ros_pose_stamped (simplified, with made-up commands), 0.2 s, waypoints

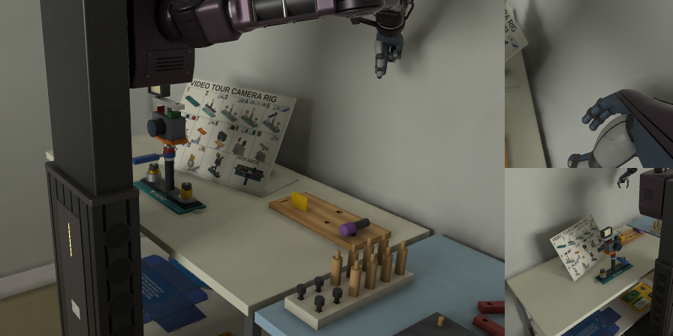R 533 -251 402, 0 0 -100, 80 60 0, 39, tips 13 14 105, 20 65 105, 5 65 106, -8 34 55, -18 33 50. Base. Camera -551 -1121 636, 59 73 -34, 79 -62 3
pose: {position: {x: 0.5334, y: -0.2507, z: 0.4017}, orientation: {x: 0.446, y: 0.895, z: -0.001, w: 0.003}}
gripper: {position: 0.0392}
thumb: {thumb_x: 0.0125, thumb_y: 0.0135, thumb_z: 0.1046}
index: {index_x: 0.0199, index_y: 0.0654, index_z: 0.1053}
middle: {middle_x: 0.0051, middle_y: 0.0653, middle_z: 0.1056}
ring: {ring_x: -0.0085, ring_y: 0.0342, ring_z: 0.0551}
little: {little_x: -0.0181, little_y: 0.0328, little_z: 0.0498}
base: {forward: 0.0000, left: 0.0000, turn_left: 0.000}

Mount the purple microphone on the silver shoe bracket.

pose: {position: {x: 0.5319, y: -0.2497, z: 0.4026}, orientation: {x: 0.446, y: 0.895, z: -0.001, w: 0.004}}
thumb: {thumb_x: 0.0124, thumb_y: 0.0141, thumb_z: 0.1046}
index: {index_x: 0.0199, index_y: 0.0662, index_z: 0.1053}
middle: {middle_x: 0.0051, middle_y: 0.0655, middle_z: 0.1048}
ring: {ring_x: -0.0085, ring_y: 0.0343, ring_z: 0.0547}
little: {little_x: -0.0179, little_y: 0.0329, little_z: 0.0498}
base: {forward: 0.0148, left: -0.0242, turn_left: 0.010}
